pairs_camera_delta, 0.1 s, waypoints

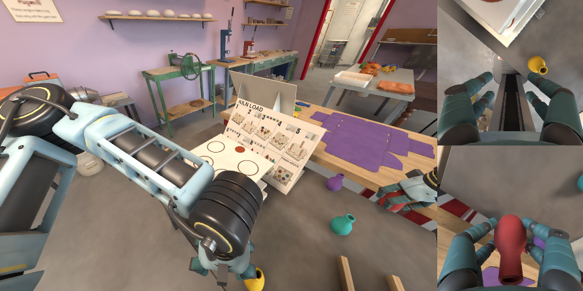R 590 189 495, 2 64 77, -100 -5 7, 35, tips 19 -25 131, 19 26 131, -19 25 131, -19 -24 131. L 9 245 307, -1 78 63, 100 7 -7, 55, tips 18 35 131, 19 -36 131, -19 -36 131, -19 36 131. Base. Camera 554, 0 -77 -63

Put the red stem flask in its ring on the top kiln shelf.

R: position x=-40 y=-84 z=-55 rotation rx=-0.3 ry=+0.3 rz=+0.5 grip=-15 thumb thumb_x=+0 thumb_y=+13 thumb_z=-4 index index_x=+0 index_y=-21 index_z=-7 middle middle_x=+0 middle_y=-20 middle_z=-7 ring ring_x=+0 ring_y=+20 ring_z=-7 | L: position x=+0 y=+0 z=-1 rotation rx=+0.2 ry=+0.5 rz=+0.0 thumb thumb_x=+0 thumb_y=+0 thumb_z=+0 index index_x=+0 index_y=+0 index_z=+0 middle middle_x=+0 middle_y=+0 middle_z=+0 ring ring_x=+0 ring_y=+1 ring_z=+0 | base forward=+0 left=+0 turn_left=+0.0
